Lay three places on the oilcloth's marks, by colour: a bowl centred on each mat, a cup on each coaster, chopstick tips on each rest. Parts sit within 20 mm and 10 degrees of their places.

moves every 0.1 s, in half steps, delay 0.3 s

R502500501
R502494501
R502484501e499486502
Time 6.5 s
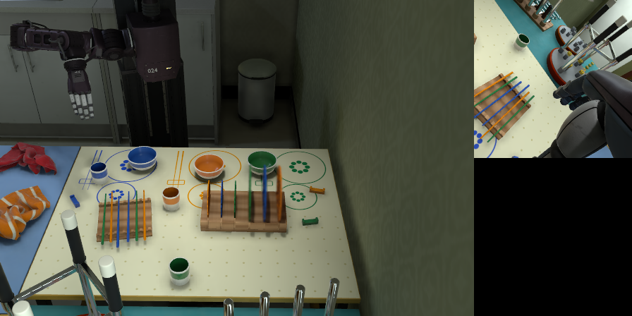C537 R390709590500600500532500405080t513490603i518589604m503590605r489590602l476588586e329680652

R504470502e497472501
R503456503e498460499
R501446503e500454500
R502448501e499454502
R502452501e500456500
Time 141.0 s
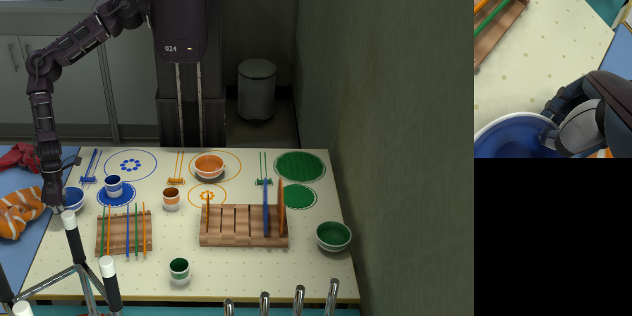C537 R367780555502595532498532405011t512528604i520551605m505552606r492536547l482535543e355686612

R575490478500568509500
R571498472499570513500l501499502e545536458
R567504468495570517500r500500502l500500501e558540449
R563508462490570522500l500500501e570542446
R553512458484568526500e580534437
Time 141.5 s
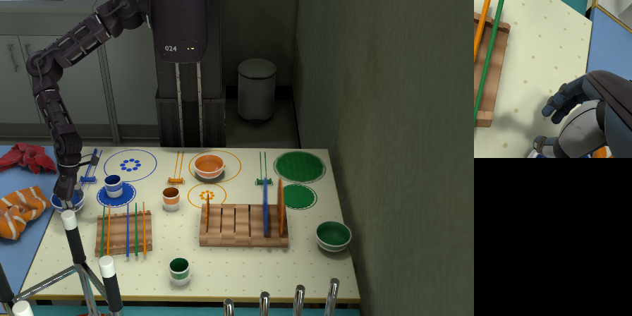C537 R381772551512594531458533415022t513522604i520556605m505557605r492534553l482533548e358687609

R550514452479566528500r500499501e592514420
R544516450478560530500e603494410
R535516450477552527500e609486417
R524512460481538522500e595490443
R516506474486524516500e571498468
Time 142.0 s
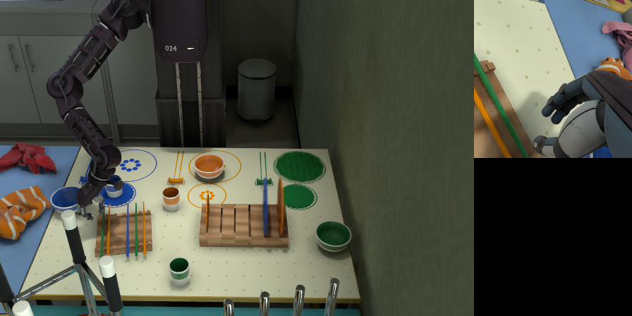C537 R396775540508599513412513455022t513522604i520556605m505557605r492534555l482533550e377696593

R509502491492512508500
hold
hold
hold
R500514504502502501500t500504500i500496500m500495500e512504499
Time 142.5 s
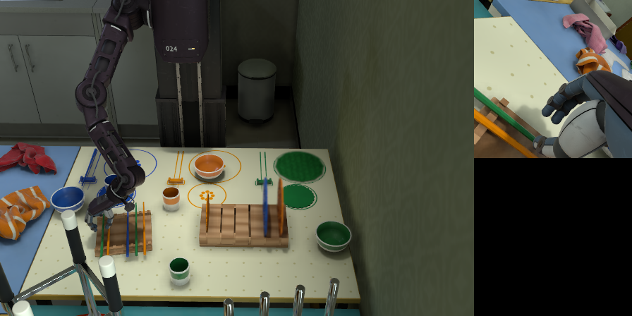C537 R402778531493600499402493483022t513522604i520556605m505557605r492533555l482533550e398694580

R499528506e522508499
R499534506500504500500t500504500e526514505
R499530506t500509497i499496499m500496498r500500499l501500499
R500524504t500501500i500499500m500499500r500501500l501500500
R501514503t501508498i499496499m500496499r500500499l500500499
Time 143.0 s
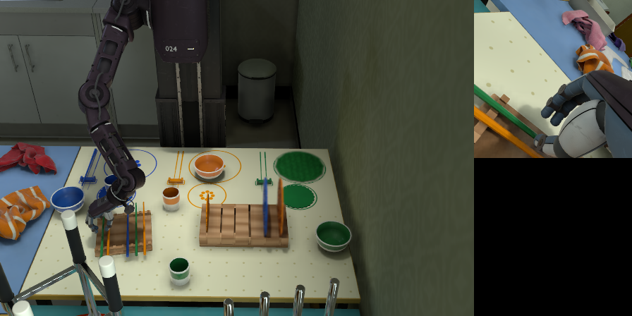C537 R401781531493600499402493484016t513525604i520553605m505553605r492533555l482533550e400695579

R504506502t502515495i499492498m500492497r500500498l500500498
Rt500501500i499500500m500499500r500500501l500500501
Rt499492502i500504501m500504501l500500501
Rt499491502
Rt499494502i501498501m500502501
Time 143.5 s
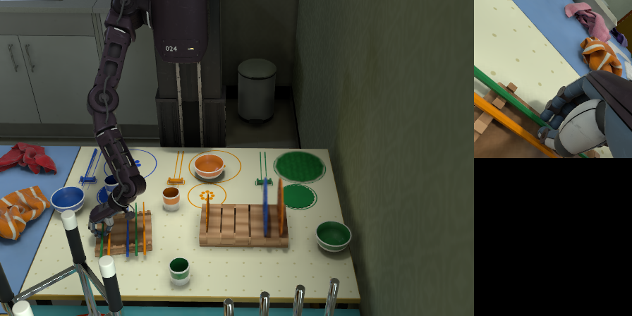C537 R401786532493600499401493486002t514533602i520549604m505549604r492534554l482533549e405699581

Rt500499501
R502500501500498500500t500501500i500495500
Ri500494500
R501498503500498500500i500494500
R501498503t500502500i500497500m500499500
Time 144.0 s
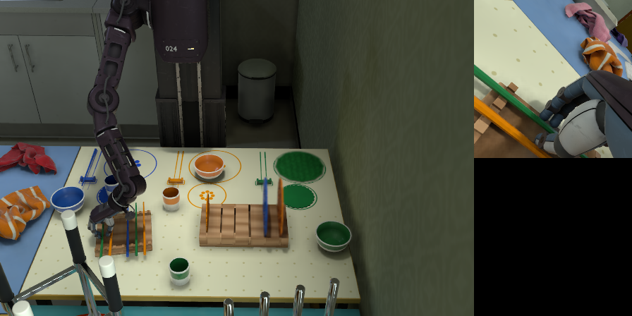C537 R401786532493600499401493486013t512525605i520550606m505552605r492534556l482533550e405699581

Rt500506499i499498499m500497499r500500498l500500499
Rl500500498
Rt501506499i499498499m500497499r500500497
Rt501504499i499496498l501500498
R502496501r500500498
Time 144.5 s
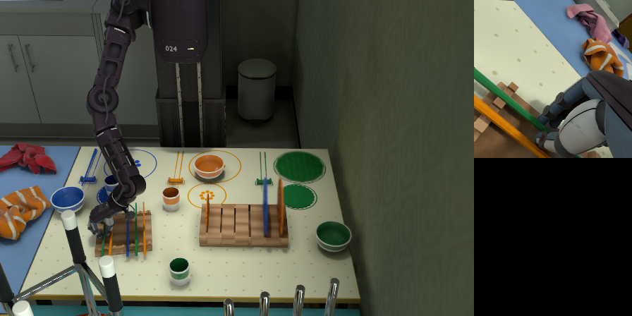C537 R401787532493600499401493484007t512528605i520544606m505551605r492534555l482533550e404699581

R502482501t500503499m500499500r500501498l500501499
R502468501i499496499
R502460501e469466486
R501462503e475462482
R501468503e482466486
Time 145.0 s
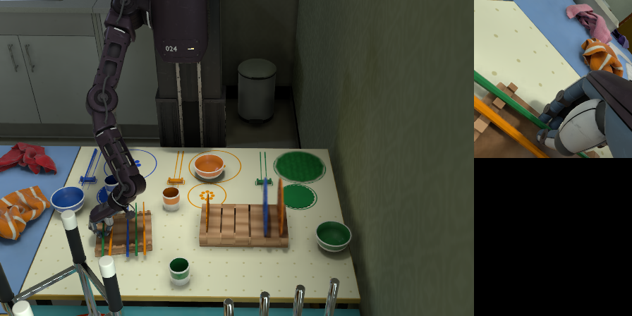C537 R401785532493600499401493485004t513530604i520545605m505548604r492534552l482533547e403698580

R502478501e489476491
R502488501e495488496
hold
hold
R501500503
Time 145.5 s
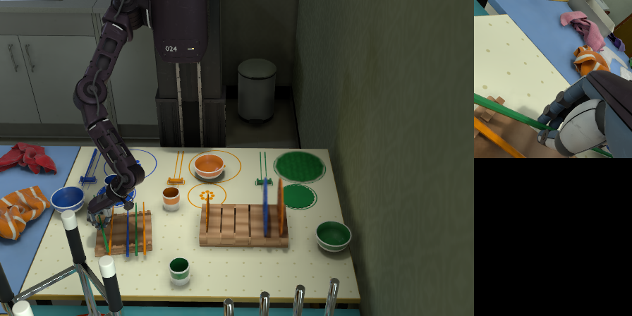C537 R401777532493600499401493484004t512530604i520544606m505548605r492535551l482534547e398690577

hold
Rt502504499m500498499
R513494506500490496500
R532484516503474488500e474466491
R553476528506460481500e463452490
R566470534510450476500e460454496
